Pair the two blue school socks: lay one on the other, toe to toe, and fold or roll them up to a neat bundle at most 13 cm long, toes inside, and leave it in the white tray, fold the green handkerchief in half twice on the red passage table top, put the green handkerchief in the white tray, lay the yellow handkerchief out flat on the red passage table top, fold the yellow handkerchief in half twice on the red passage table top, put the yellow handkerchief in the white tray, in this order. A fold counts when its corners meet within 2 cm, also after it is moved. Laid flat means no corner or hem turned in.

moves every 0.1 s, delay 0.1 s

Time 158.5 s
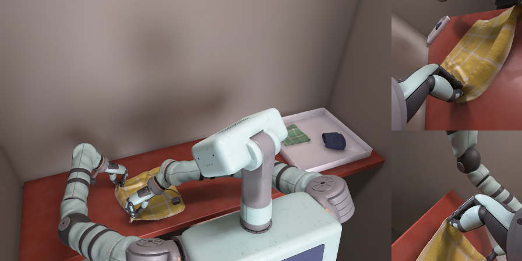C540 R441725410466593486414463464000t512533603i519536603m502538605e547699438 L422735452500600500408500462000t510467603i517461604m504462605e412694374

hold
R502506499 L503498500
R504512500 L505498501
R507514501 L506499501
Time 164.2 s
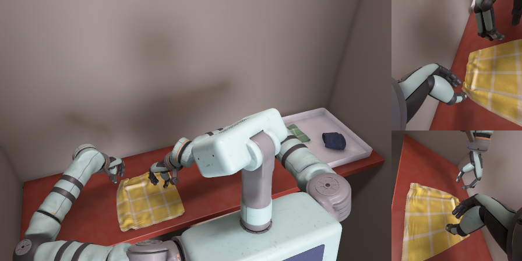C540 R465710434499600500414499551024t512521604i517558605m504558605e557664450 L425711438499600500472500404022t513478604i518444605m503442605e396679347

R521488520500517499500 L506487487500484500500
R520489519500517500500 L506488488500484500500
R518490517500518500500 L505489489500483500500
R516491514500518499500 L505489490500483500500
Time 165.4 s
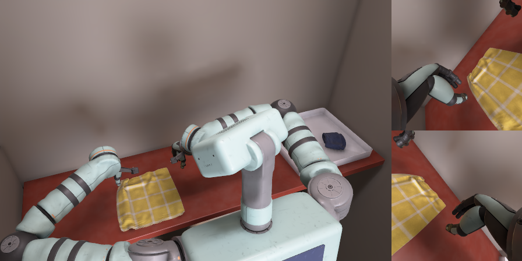C540 R479703449500600500452500588024t512521604i517558605m504558605e562653450 L429703430500600500521500402024t513479604i518443605m503443605e395670344

R485522518 L490522521500508500500m500504500
R482525521500499501500 L488526525500508501500t500497499m500501500
R480528523500499501500 L486529528500508501500t500499500m500501500
R479531524 L486530528501508500500t500497500i500502500
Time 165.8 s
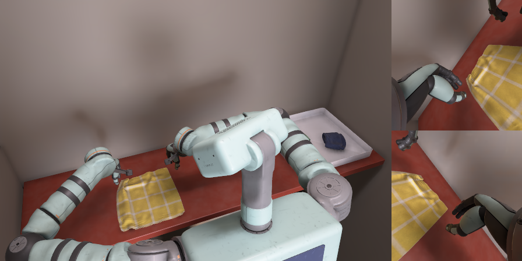C540 R471714457500600500451500587024t512521604i517558605m504558605e556664450 L423714440500600499509499400014t513474604i518447605m503447605e397680350

R482532521501499501500 L488532525501508500500t501491498i500505499m500503499
R486532516501498501500 L492532520501508501500t500501500i500500501m500501500
R491530510 L497529513501506501500i500499501
R496526506 L501525506500504500500m500499501
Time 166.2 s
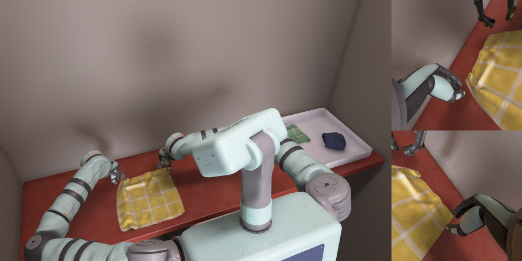C540 R463729466500600500449501586024t512521604i517558605m504558605e550674447 L418729450500600500497500400009t513470603i518449605m503448605e401689356

R499519502 L503519502
R500512499 L502512500501500501500
R501506499 L498505499501495501500
L494502498500489500500i500499500
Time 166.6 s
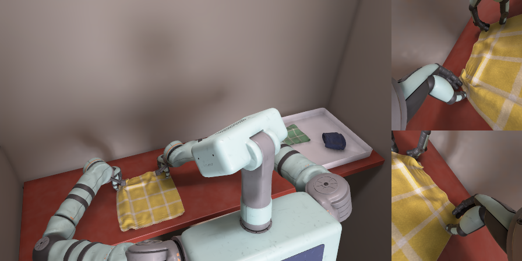C540 R462736467500600500449500586024t512521604i517557605m504558605e548678446 L418736452500600500496500400014t513474604i518448606m503447605e402693356

L491502498500486500500
L490502498500486500500
R501501500 L490502497499486500500i500498500
Ri501500500 L491502498499487501500
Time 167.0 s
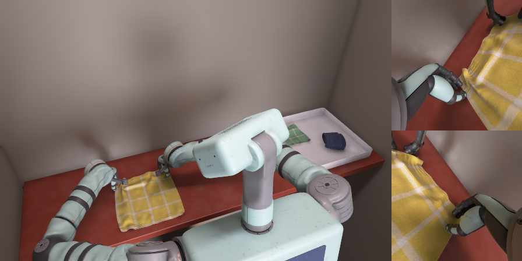C540 R462736467500600500449500586023t513521604i517557605m504557605e548678446 L415737451501600501516501401013t513474604i518449605m503447605e402693355

L494502499500492501500t499501501
Rt500499501m499501501 Li500497501
Ri500501501 Lt498501501
hold
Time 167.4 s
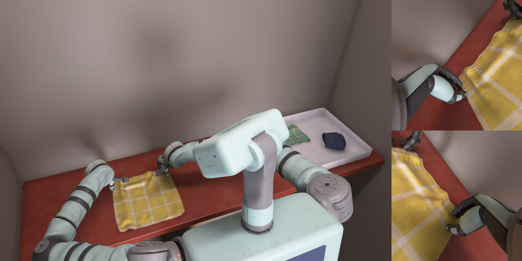C540 R462736467500600500449500586023t513522605i518557606m503558605e548678446 L413736451500600501525501403013t514473605i518447605m503448605e402693355

L500502499
L499502499t497502500i500499500
Ri500501500 L495502499
Rm500501500 L492503498
L491503498t497502501
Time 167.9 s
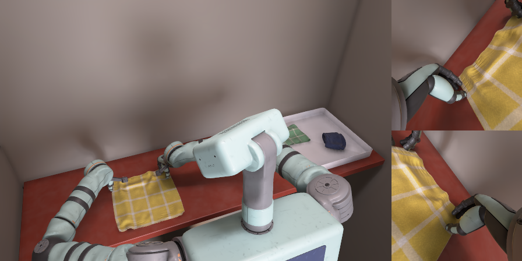C540 R462736467500600500449500586023t513521605i518557606m503557605e548678446 L411736450500600501525501403013t513473604i518447605m503448605e402693355

Rt499498500 L491502498t497503501
L494502499i500500501
Lt497503501
Rt499498500i500501500m501501500
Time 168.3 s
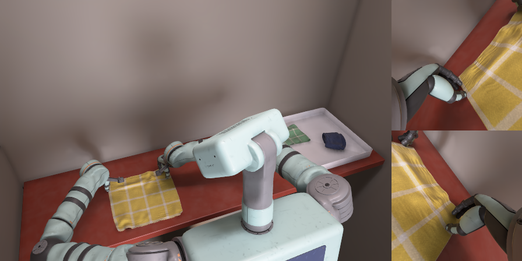C540 R462736467500600500449500586024t513521605i518557605m503558605e548678446 L409736450500600501525501403014t513474605i518447606m503448605e401692354

L500503499t497503500
R501500499 L500502499
R501493499i500501500e499493501 L500494498
R501484497500499500500 L501485496i500500499
R503474490501494501500t500500499m500499500 L506474490501503500500t501500500
R507471481502489502500t500501500 L511470481502507500500t502500500i500498500m500498500
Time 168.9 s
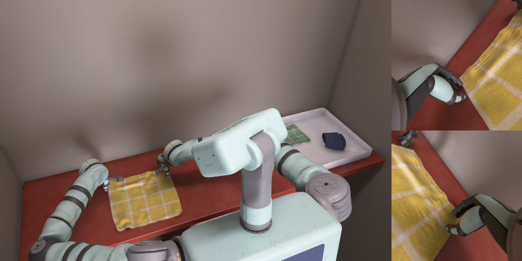C540 R462732466500600500448500585026t512520605i518558605m504559605e550674447 L409733449500600501524501403016t510476605i518447605m503448605e399689352

R510479469502487502500i500499500 L517478470503508501500t502503500i500495500m500495500
R511488458502486502500 L522489460503509500500
R512495453502486502500 L523495455503509500500
R512499452502486502500 L523498454503509500500
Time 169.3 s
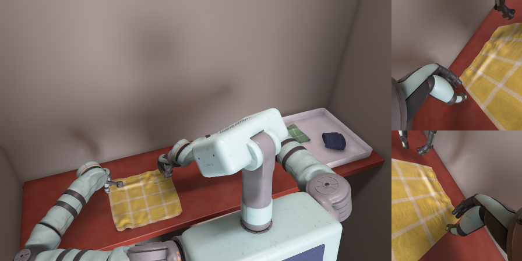C540 R466725451496600504432494573024t512521605i518558605m504558605e557672450 L416725435499600506512506401022t512478605i518443605m503443605e396682336

R512501452501486502500e506503502 L524500455502509500500
R512503455501487502500e504504501 L523502457502509500500
R511508463501487502500 L519507464502509499500
R508512472501487502500 L515511473502508499500
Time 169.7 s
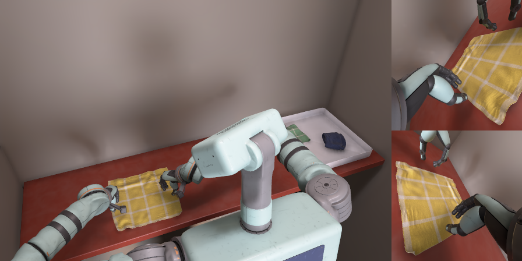C540 R471727430491599506417489555024t512521605i518557605m504558605e560674450 L427727415500599511496511401024t512479605i518443605m503443606e395673320

R505515484501492501500 L509514484501505500500
R503514493 L504514493
R501508497 L502508497
hold
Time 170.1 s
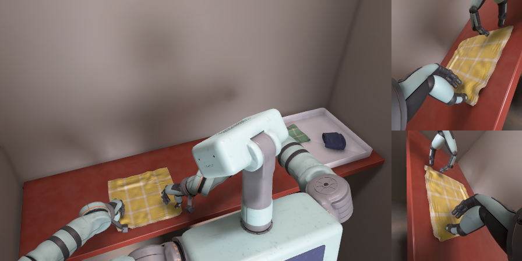C540 R472732426489599506413488548024t512521605i518557605m504558605e561679450 L429732410501599512492512401024t512479605i518443605m503443606e396674317

L502499499
hold
R501499500 L501499499
R502503500 L501504499
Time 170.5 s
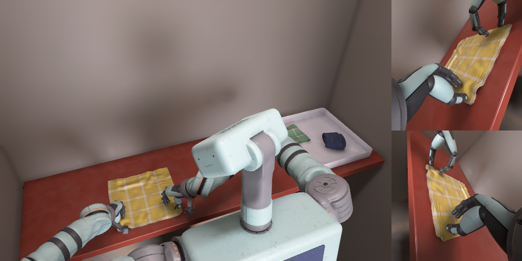C540 R472732425489599506413488549024t512521605i518557605m504558605e561679450 L429733410501599512492512401024t512479605i518443605m503443606e396674317

R502506499 L501508499
R502506499 L501508500
R502504499 L501506500
R505502497 L501503499
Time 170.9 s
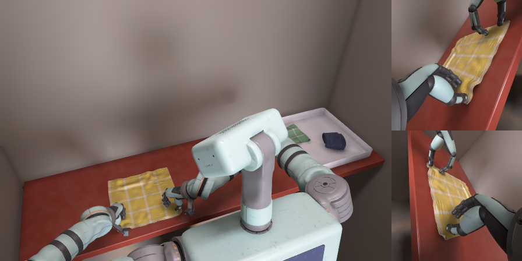C540 R472735425489599506413488549024t512521605i518557605m504558605e561681449 L429736410501599512492512401024t512479605i518443605m503443606e396677317

R507500496
R508499496 Lt501501500
R508499496 Lt502502500
R508499496
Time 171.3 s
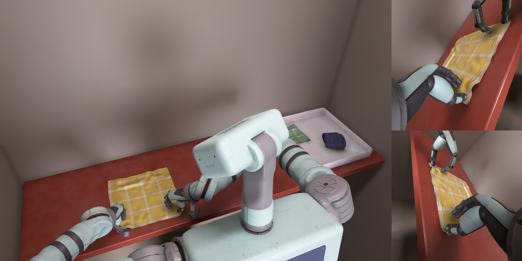C540 R475736424489599506413488549024t512521605i518557605m504558605e563682450 L429736410501599511492511401023t512478604i518443605m503443606e396677317

R508499496
R506501497 Lt502502501
R503503499
L499502498
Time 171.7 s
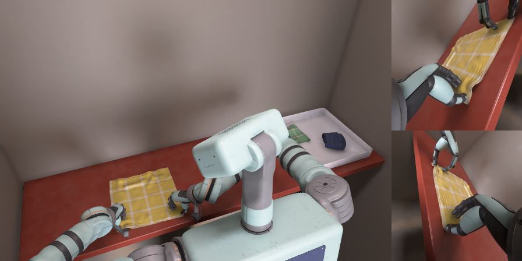C540 R478736422489599506413488548022t512522604i518557605m504558605e564683450 L429736410500599511492511401023t512478604i518443605m503443606e396677317

Rt501498500 L498502496t502503501
L497502496
Rt500497501 L497502496t500506502
R500502500t500497501 L498502496t499508502
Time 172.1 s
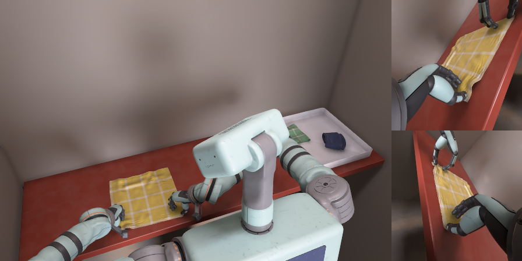C540 R478736422489599506413488549022t513523604i518557605m504558605e564683450 L428736409501599512492512401020t515475604i518443605m503443606e396675316

Lt498509502
Rt500496501 Lt497510502
Lt497511502
R500502500500500499500 Lt497512501
R500502500498500496500t500495501e495494500 Lt496512501
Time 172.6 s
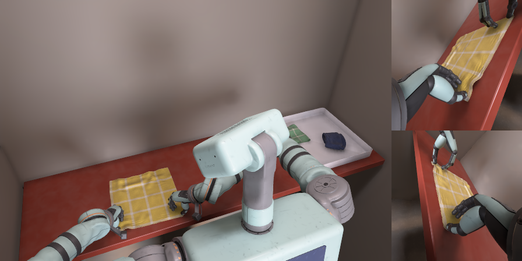C540 R478736422490599506413488549022t513523604i518557605m504558605e564683450 L428736408501599512492512401020t515475604i518443605m503443606e396675315

R499502500496500493500 Lt496513501
R499502500495500492500
R500501500495500492500t500492501i500502500m499502500
Rt500492501 Lt497511501
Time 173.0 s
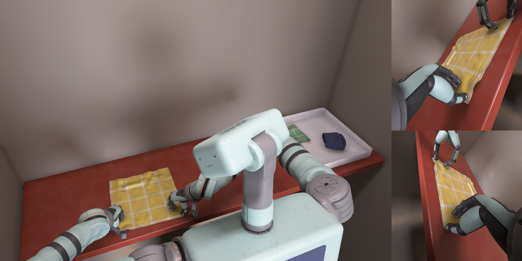C540 R478736423500600500413500549023t513522604i518557605m504558605e560678450 L428736408501599512492512401023t513478604i518443605m503443606e396675315

R502501499i500503500m500503500 Lt497511501
R503501499t500499499i500504500m500504500
R503501499500500499500i500504500m500504500
R502501499i500505500m500505500
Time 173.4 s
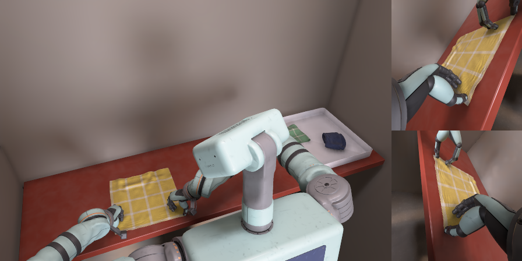C540 R479736422502600498413503549033t513516604i518561605m504562605e560677450 L428736408501599511492511401024t512480604i518443605m503443606e396675315

R502501499500500500500
R502502499501500503500i500504500
R502501499503500505500m500502501
R501501499504500506500i500503501 Lt499509501
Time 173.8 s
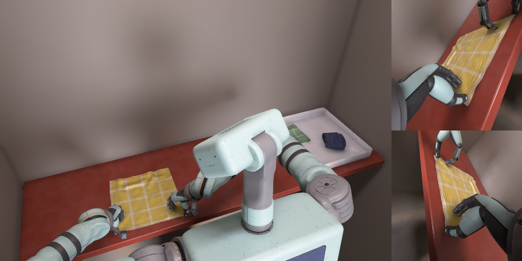C540 R479737422499600500413499549035t513516604i518564605m504564605e562679450 L428736408501599511492511401025t512480604i518443605m503443606e396675315

R501501499504500506500t500504500i500498500m500499500
R501501500502500504500t500510499i500492499m500496499
R500502500501500502500t501516497i499488498m500494498
Rt500498500i500500501m500499500 Lt500508502
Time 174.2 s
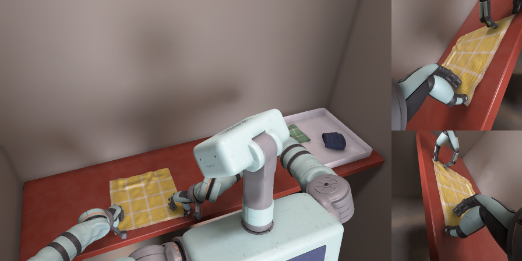C540 R479736422493600504413492548030t513519604i518561605m504563605e564681450 L428736408500599511492511401025t512480604i518443605m503443606e396675315

Rt500492501i500504501
Rt499487502
Rt499487502
Rt499487502i500501500
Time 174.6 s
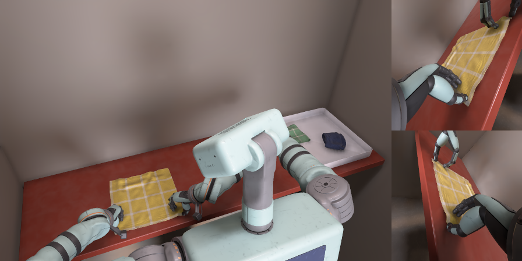C540 R479736422492600504413491548029t513521603i518562605m504563605e564681450 L427736408501599511492511401024t512480605i518443605m503443606e396674315

Rt499487502 Lt500508500
Rt499487502
Rt499487501
Lt500507500
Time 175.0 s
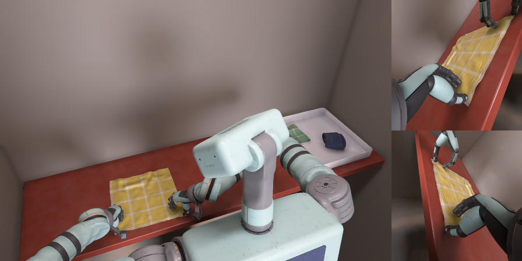C540 R479736422492600504413491549034t512516605i518563605m504563605e564681450 L427736408500599511492511401025t513480605i518443605m503443606e396674315

hold
hold
R501497500500501500500 L500497499t500507501
R501490500500502500500t500496500i500498500m500499500 L500490500500499500500
R500479502500506500500t501506500i500495500m500496500e495484501 L501481501500497500500t500502501
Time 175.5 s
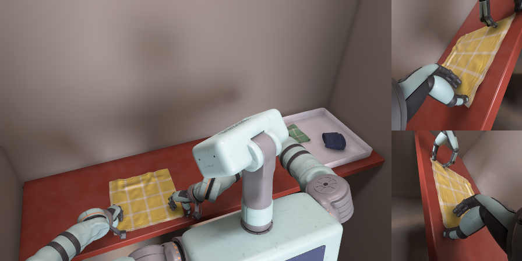C540 R479733422493600504414492551041t512508605i518562605m504562605e563680450 L427733409501599511494511401031t512486605i518443605m503443606e396673315

R500470504499511500500t501511500e491476501 L501473502499494500500t500495500
R498465510499513499500t501502500i500499500m500500501 L499467507497493500500t500494499
R495464518499514498500t500506499i500495499m500497500 L497464513497492500500t500495499
R492465527498514498500i500499500m500498500 L494464520497492500500
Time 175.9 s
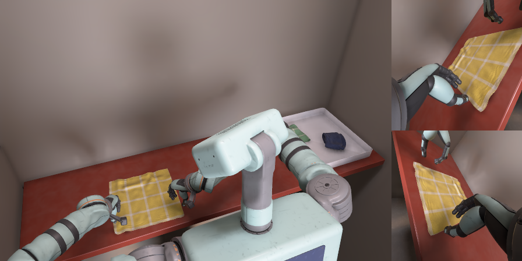C540 R477720427495600503425494565031t513515605i518558605m504560606e560668451 L426721412500600508503508400025t513481605i518443605m503443606e396666319

R491468532498514499500t500505499i500498499m500498499 L492466526497493499500
R491471532499514499500t500501500i500501500m500499500 L492469527497493499500t500499500
R491473530499514498500i500500501 L493472525497492500500
R493478525499514498500t500506499i500496500m500498500 L495476520498492501500
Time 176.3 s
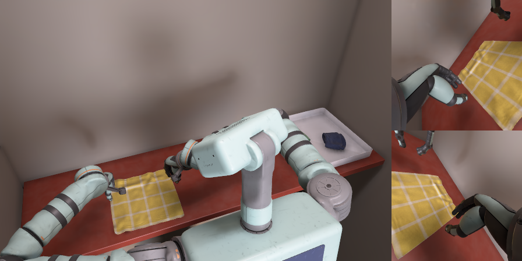C540 R472706443499600501443499582026t513518604i518557605m504558605e557658450 L422706425500600502517502401024t513479604i518443605m503443606e394668332

R495482520499514499500t500501500i500501500m499500500 L496481516498493501500
R498488511500509500500t500502500i500501500m500501500 L498488510498496500500
R500495503500503500500m500501500
hold
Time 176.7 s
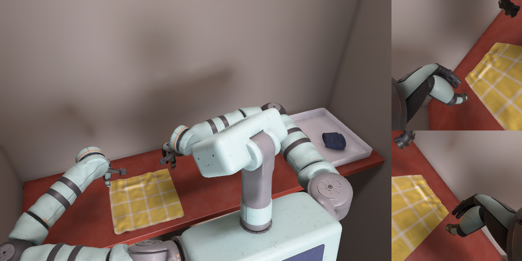C540 R471703447500600500452500588024t513521604i518557605m503558605e554653448 L421703428500600500521499402024t513479604i518443605m503443606e394669338

hold
hold
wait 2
R502500500
hold
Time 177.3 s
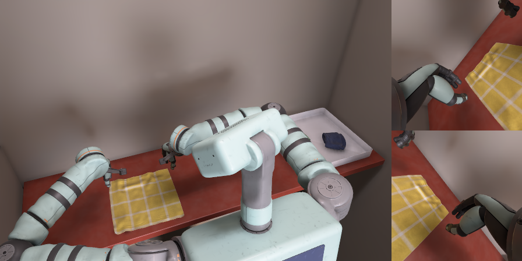C540 R471703447500600500452500588024t513521604i518557605m503558605e555654448 L421703428500600500521500402024t513479604i518443605m503443606e394669338

R501499500
hold
hold
R501510498500503500500 L501510500500498500500
R500524497500506500500 L502524501500497500500
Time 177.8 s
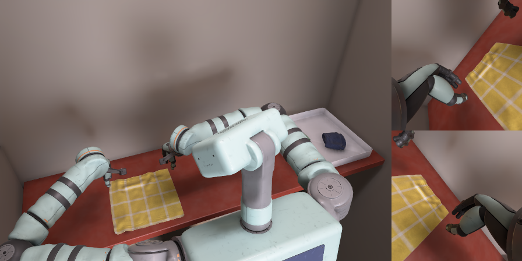C540 R471704447500600500453500588024t513521604i518557605m503558605e554655448 L421703428500600500522500402024t513479604i518443605m503443606e394670338

R499533497500506500500 L503533502500497500500
R498538496500506500500 L503538503501497500500
R499541496500507500500 L503541502501497501500
R500541496501507501500 L503541501500497501500
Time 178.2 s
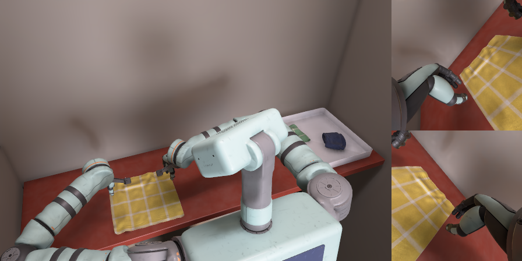C540 R470722446500600499463501593024t513521604i518557605m503558605e549664447 L421722430500600500527500404024t513479604i518443605m503443606e395680339

R501535497501506501500 L502535500500498500500
R501528498500505500500 L502528500500498500500
R501521498 L502520500
R501514499 L502513499
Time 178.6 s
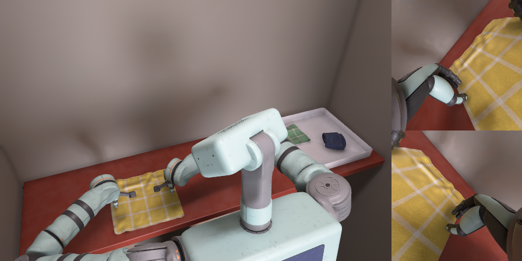C540 R470735445500600500470500595023t513521604i518557605m503558605e546672445 L422735430500600500530500405024t513479604i518443605m503443606e397688340

R501506499 L501506499
Ri500501500
Rt500499501
Lm500499500
